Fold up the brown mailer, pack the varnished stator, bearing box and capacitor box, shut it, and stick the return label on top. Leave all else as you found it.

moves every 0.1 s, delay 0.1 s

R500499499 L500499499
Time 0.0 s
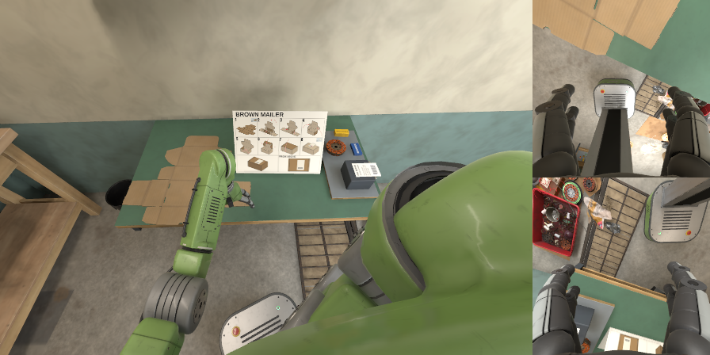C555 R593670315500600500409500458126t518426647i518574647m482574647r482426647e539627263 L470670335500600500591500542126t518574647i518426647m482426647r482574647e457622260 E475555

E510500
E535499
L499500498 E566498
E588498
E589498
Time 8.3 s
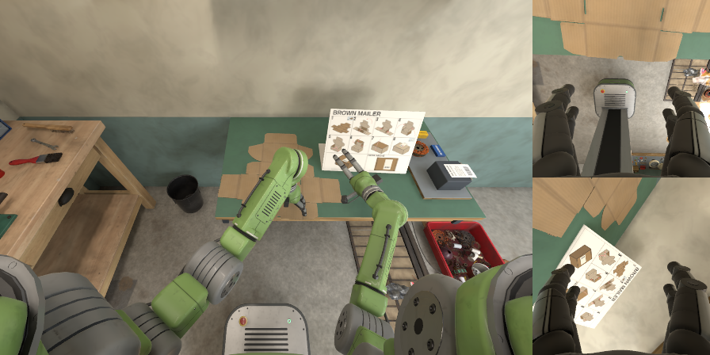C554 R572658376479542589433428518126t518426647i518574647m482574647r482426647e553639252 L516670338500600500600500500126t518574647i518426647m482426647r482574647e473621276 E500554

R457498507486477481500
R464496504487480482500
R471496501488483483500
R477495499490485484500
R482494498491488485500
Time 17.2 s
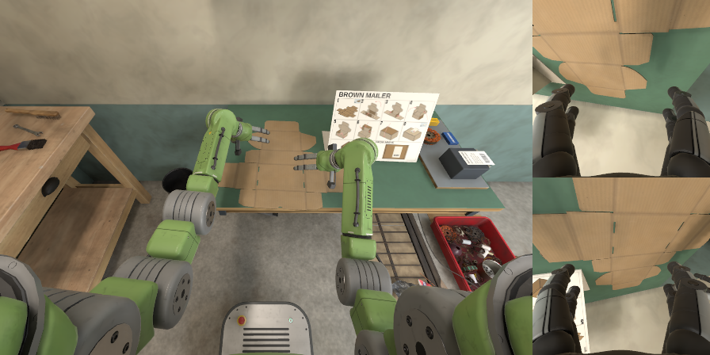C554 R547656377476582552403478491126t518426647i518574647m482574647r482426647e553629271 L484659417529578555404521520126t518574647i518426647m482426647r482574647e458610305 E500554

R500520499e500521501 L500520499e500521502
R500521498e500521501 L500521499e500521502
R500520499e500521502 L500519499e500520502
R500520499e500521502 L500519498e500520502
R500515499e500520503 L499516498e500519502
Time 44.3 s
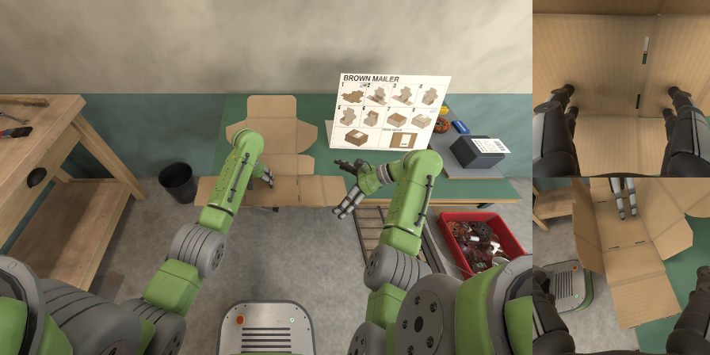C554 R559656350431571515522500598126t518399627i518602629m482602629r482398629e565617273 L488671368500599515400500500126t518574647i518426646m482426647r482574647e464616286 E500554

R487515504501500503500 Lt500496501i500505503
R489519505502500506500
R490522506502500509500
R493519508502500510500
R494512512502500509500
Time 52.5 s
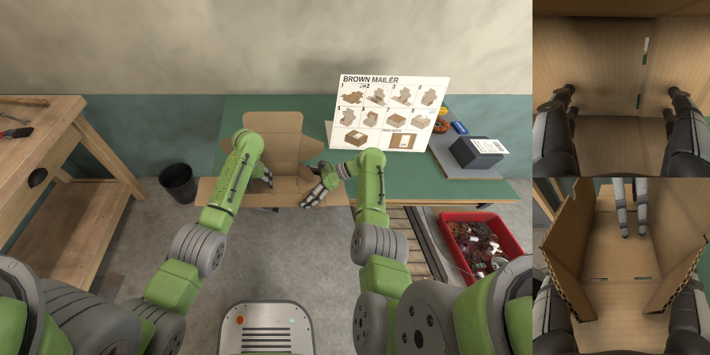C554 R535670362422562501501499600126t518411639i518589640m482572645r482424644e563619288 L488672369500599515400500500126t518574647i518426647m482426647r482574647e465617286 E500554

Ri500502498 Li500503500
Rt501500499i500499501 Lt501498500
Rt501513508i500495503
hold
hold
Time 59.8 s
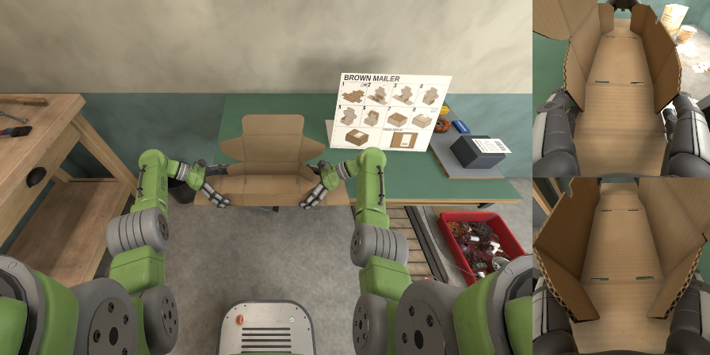C554 R535670361422562501500499600126t519418641i518586641m482581643r482423643e563619287 L465667360585553500501499400126t518574646i518426647m482426647r482574647e435608291 E500554

hold
Rt500494497i500506496m500494504r500508504
Rt500491494m500489504r500514505
Rt500491493
hold
Rt500501500m499491503
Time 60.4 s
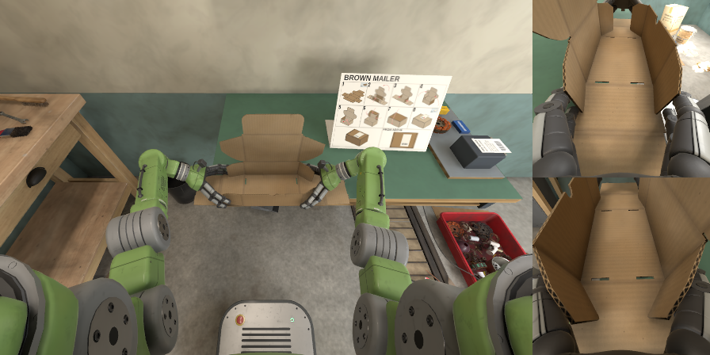C554 R535670361422562501500499600126t519409635i518591638m482580643r482424644e563619287 L465667360585553500501499400126t518574646i518426646m482426647r482574647e435608291 E500554

Rt500503503 Lt501499501
Rt500505505
hold
Lt500499500
hold
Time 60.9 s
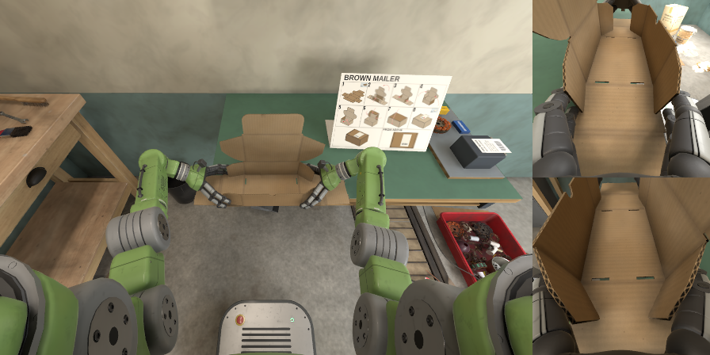C554 R535670361422562501500499600126t519413639i518591638m482580642r482425644e563619287 L465667360585553500501499400126t519574647i518426646m482426647r482574647e435608291 E500554

hold
L501500501t499500500m500506500r500494500
L501500502m500511500r500489500e500503502
Re500501501 L502499502m500511499r500490499e501506501
Re500499501 L503499501m500497500r500490499e502507500
Re500497502 L504499501t500494502i500509503m500506502r500495502e502505500
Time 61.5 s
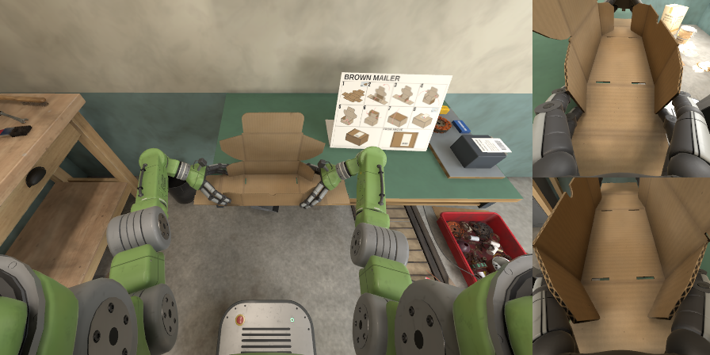C554 R535669361422562501500499600126t519414639i518592638m482580642r482425644e563618287 L465666361585553500501499400126t518574647i518427647m482435646r482564647e436609291 E500554

Re500497502 L505499500500501501500t500483504i500526506m500525504r500479504e503505500
Re500497502 L507499499t500472505i500543505m500543502r500463502e504506498
L509499499501500501500t500473503i500542502m500539499r500461499e505506497
Rt500500499 L511499499501500501500t500478500i500533496m500528495r500473495e506504496
L511498499500500502500t500483495i500515494m500512495r500488495
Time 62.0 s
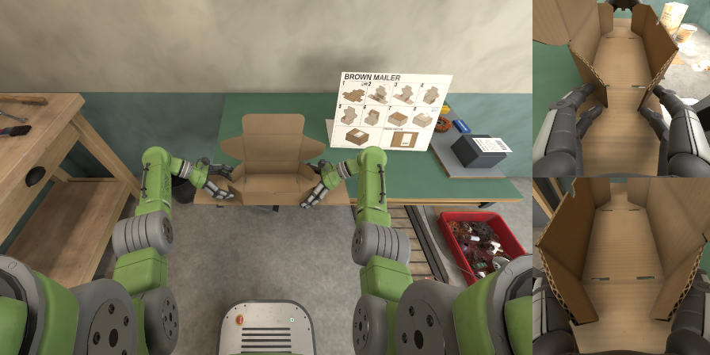C554 R535669361422562501500499600126t519414639i518592638m482580642r482425644e563617287 L468666361584554500500500400067t518547652i518465652m482473649r482527649e438611290 E500554

L512498500t500490495i500506494m500501497r500499497
Rm500490504 L513499500500500501500t500497496i500496497m500493499r500507499
Rr500510503 L512498500500500502500t501496497i500499498m500492500
L512497499500500504500t501495498i500500499m500496500r500504500
Rt500503502 L512497499500500504500t501497499i500500499m500498500r500502500
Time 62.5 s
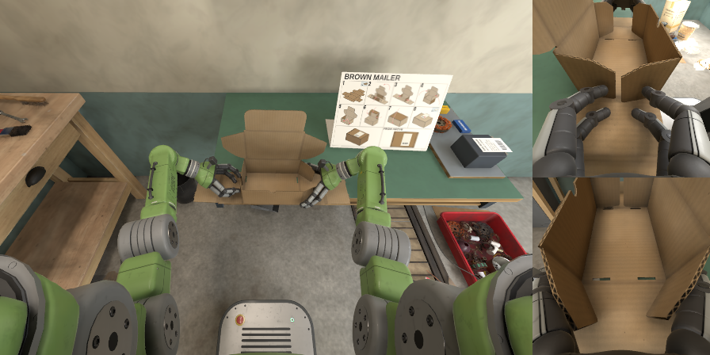C554 R535669361422562501501499600126t519414638i518592637m482581642r482426645e563617287 L473665362582557500500500400046t518535646i518473645m482474645r482526645e441612288 E500554

L512497500500499504500t500502500i500495501m500494501r500506501
L512497500500499504500t500505501i500491501m500491501r500510501
L512496500500500505500t500507501i500488502m500489501r500511502
L513497499500500505500t500506501i500489501m500491501r500509501
L514497499500500505500t500505501i500491501m500493501r500507501
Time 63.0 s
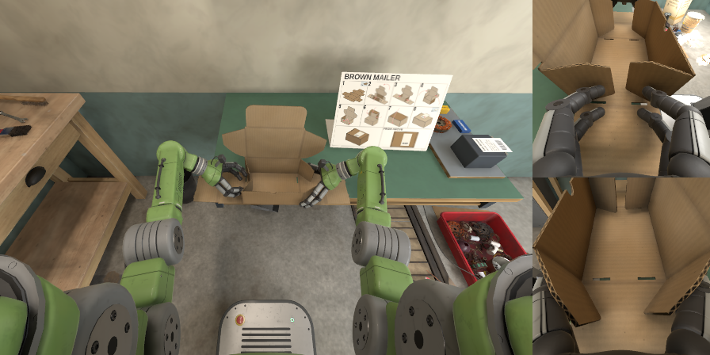C554 R535669361422562501500499600126t519416640i518592637m482581642r482426645e563617287 L479664362577563500500499400057t518539646i518466646m482464646r482536646e444611287 E500554

L515497499500500504500t500504500i500493500m500495500r500505500
L515497499500500505500t500504500m500496500r500504500
L515497499500500505500i500496500m500497500r500503500
L514497500500500504500m500497500
L510498499500500503500t500502500i500497500r500502500
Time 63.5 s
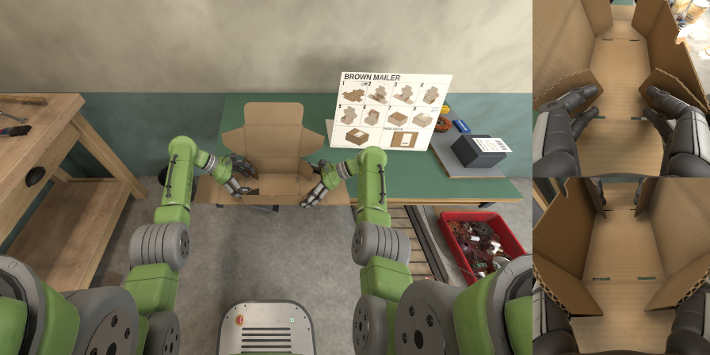C554 R535669361422562501500499600126t519416640i518592637m482581642r482426645e563617287 L486663362572569500500499400069t518543646i518458646m482457647r482543647e448611285 E500554

L504499499
hold
hold
Li500498500
Lt500502500m500499500r500501500
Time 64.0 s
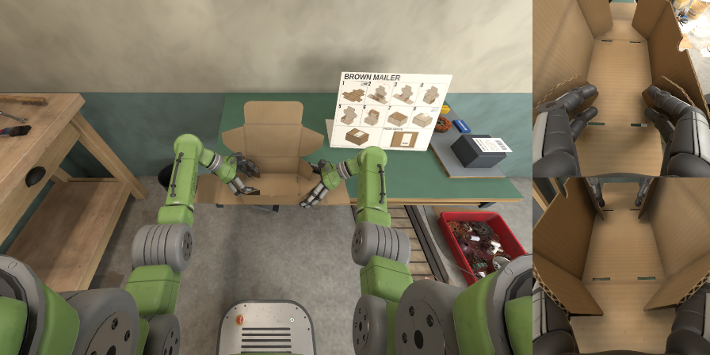C554 R535669361422562501500499600126t519416640i518593637m482581642r482426644e563617287 L488662361571571500500499400071t518544646i518457646m482456647r482544647e449611285 E500554

Lt500503500i500496500m500497500r500502500
Lt500506500i500493500m500495500r500505500
Lt500507500i500492500m500493500r500507500
Rt500497498 Lt500507500i500492500
Rt500496497i500497502 Lt500506500i500493500
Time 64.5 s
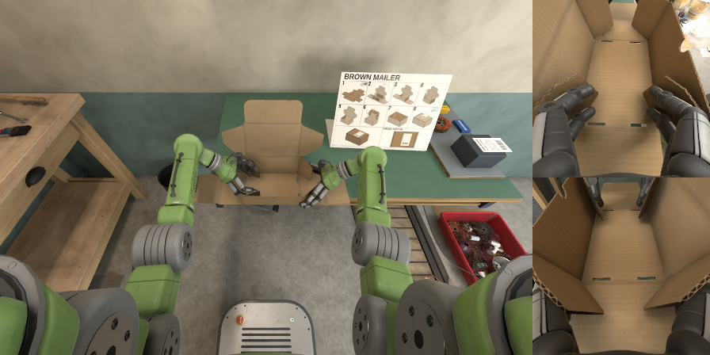C554 R535669361422562501500499600126t519416640i518593636m482581642r482426644e563617287 L488662361571571500500499400081t518549646i518452646m482450647r482550647e449611285 E500554

Rt500497498i500495503
Rt500502500i500494504 Lt500504500i500495500
Rt500506503i500493505
Rt500505502i500492505 L497500500500500498500
Rt500501501 L493501500500500495500
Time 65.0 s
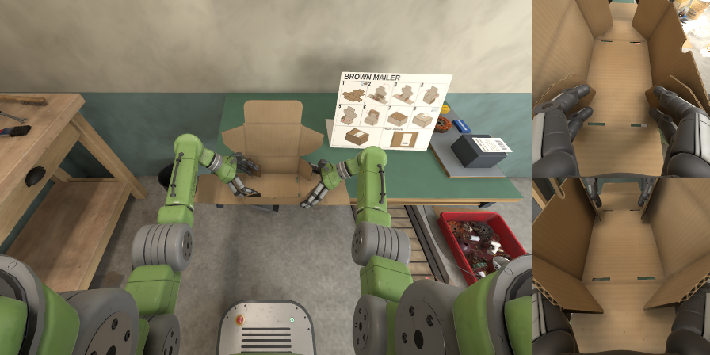C554 R535669361422562501501499600126t519416639i518592637m482581642r482426644e563617287 L488662361571571500500499400090t518553647i518447647m482448647r482551647e448611285 E500554

L483504500500500492500t501501500
L473507500500500490500
L464508501501500490500
L461507501501501490500t500500499i500499500
L464504500504505494500t500499500
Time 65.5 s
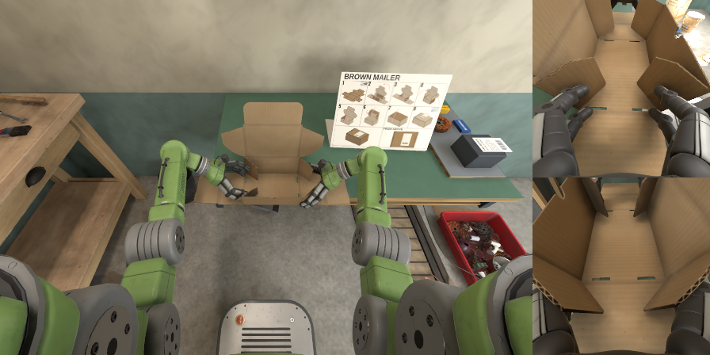C554 R535669361421562501501499600126t519415639i518590638m482581642r482426644e563617287 L476665362580559500500500400092t519554647i518446647m482448647r482551647e441611289 E500554

L470499499509509499500t499498500i500502500
L475491495516514506500
L478484491521519511500i500502500
L480480487524521514500
L481479485524521514500
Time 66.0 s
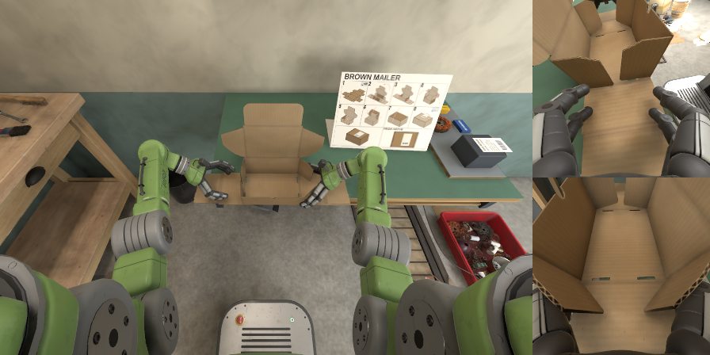C554 R535669361421562501501499600126t519415639i518590639m482581642r482425644e563617287 L462662360576564497477523405089t518552646i518447647m482448647r482552647e437609288 E500554

L481482483523522514500
L480486483523523513500
L478494483521524509500
L476500483520525505500
L474505482519525502500
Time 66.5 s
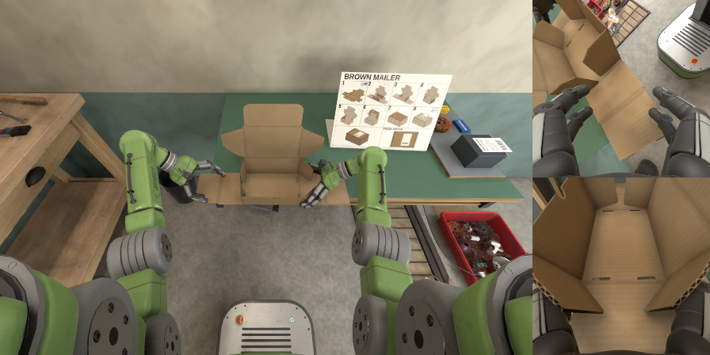C554 R535669361421562501501499600126t519416639i518589639m482581642r482426644e563617287 L450656352561579500438547437089t518552646i518448647m482448647r482552647e438611279 E500554

L473507482518525502500
L475509484518526502500
L480511487518525502500e496505495
Re500498502 L488514491514520502500e499506495
L497517494511515502500
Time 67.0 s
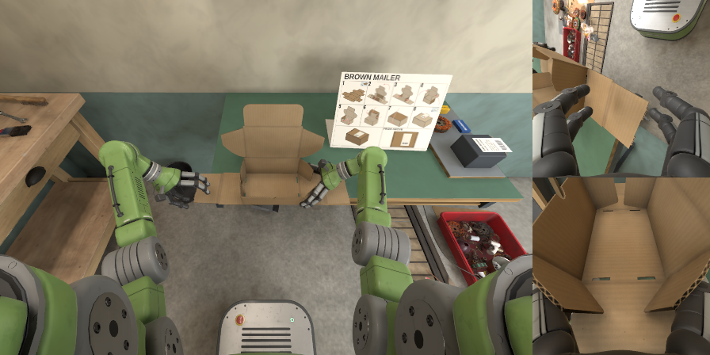C554 R535669361421562501501499600126t519415639i518589639m482581642r482426644e563617287 L439661345559581500420558487089t518552646i518448647m482448647r482552647e436615275 E500554

L505520497506508501500
L511521499502503500500
L518513500500500498500
L522502499500500496500
L519491500500500495500
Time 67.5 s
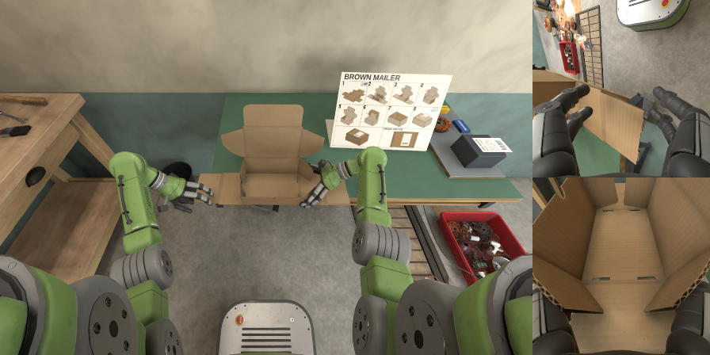C554 R535669361421562501501499600126t519415639i518589639m482581642r482425644e563617287 L444669344559581499419559500089t518552646i518448647m482448647r482552647e439620274 E500554

L513481501500500494500
Re500505502 L508468503500500495500
L506458505500500495500
L508456506500500496500
L511459506500500496500
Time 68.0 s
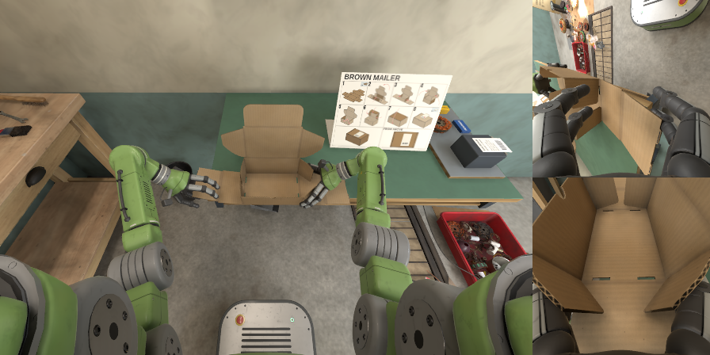C554 R535669361421562501501499600126t519416639i518589639m482581642r482426644e563618287 L449655346566575500425566500089t518552646i518448647m482448647r482553647e439612275 E500554

L515462505500500496500
L518464505500500496500
Re500498503 L522466505500500496500r500498500e504488506
L525468505500501496500e505491506
L527472505500501496500r500497500
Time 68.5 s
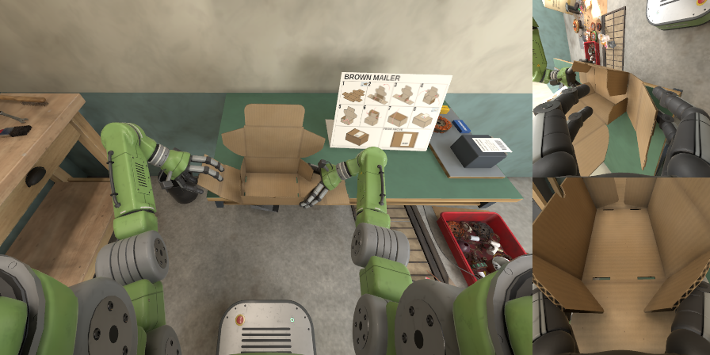C554 R535669361421562501501499600126t519416639i518589639m482581642r482426644e563618287 L458637349570571500429570499089t518552646i518448647m482448647r482553647e440604277 E500554

L530473506500500496500
L533478505500500496500
L534481504500500496500
L535485505501500496500
L537489505501500496500
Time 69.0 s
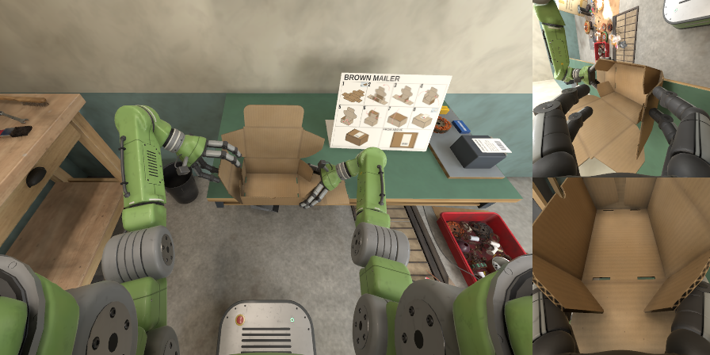C554 R535670361421562501501499600126t519416639i518589639m482581642r482426644e563618287 L474625351574567499433574499089t518552646i518448647m482448647r482552646e445602279 E500554

L540494504500500497500
L542497503
L538503503
L531508503
L526514503
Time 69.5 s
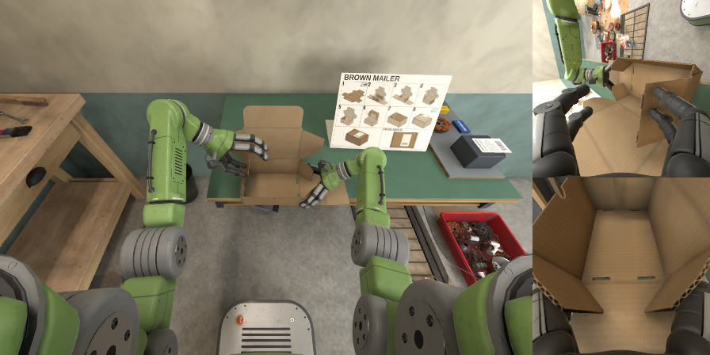C554 R535670361421562501501499600126t519416639i518589639m482581642r482426644e563618287 L494624354576565499435576500089t518552646i518448647m482448647r482552646e450605280 E500554

L523516503r500498501
L514512501
hold
L500500499
Re500499502 Le500507502
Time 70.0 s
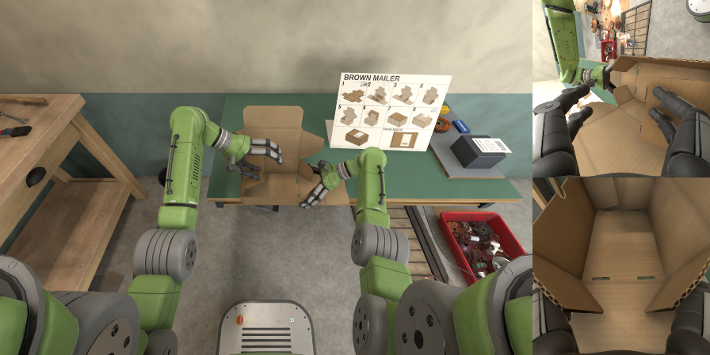C554 R535670361421562501501499600126t519416639i518589639m482581642r482426644e563618287 L502629355576565500435576500089t518552646i518448647m482448647r482551647e452608281 E500554

hold
Lr500501500
Lr500501500
hold
Rt500496500i500505497 Lr500501500
Ri500508495
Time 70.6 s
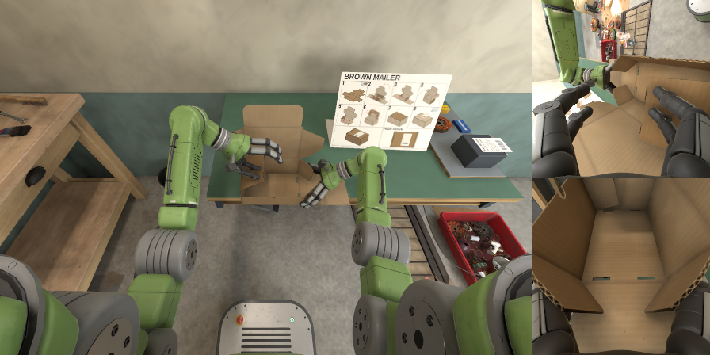C554 R535669361421562501501499600126t519414639i518590639m482581642r482426644e563617287 L502628355576565500435576500089t518552646i518448647m482448647r482551647e452609281 E500554

Ri500509494 Lr500502499
Rt499501501i500506495
Rt499502501
Ri500503497 Lr500502500
hold
